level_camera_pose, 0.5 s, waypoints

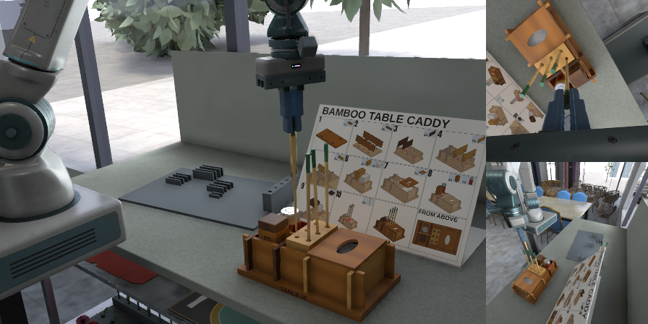R 72 225 861, 0 100 1, -94 0 -33, 6. Base. Camera 1345, -2 32 95, 100 7 0
R518556465500600501406500467006 B500500500

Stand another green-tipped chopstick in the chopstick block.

R518560465500600501405500468007
